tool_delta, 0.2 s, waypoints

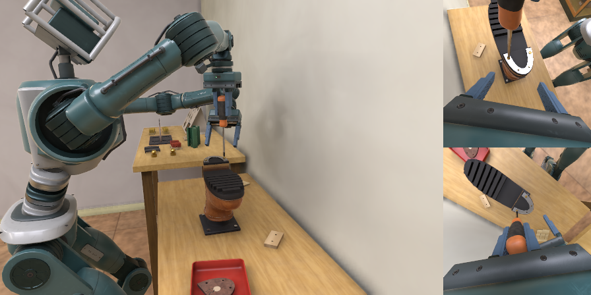R 1 100 906, -1 100 1, -85 -1 53, 27. L -9 214 976, -17 82 -55, -96 -1 30, 90. Base. Camera 469, -1 23 97, 100 3 0

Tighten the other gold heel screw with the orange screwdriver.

R500500500500501442473 L500500500 B500500500
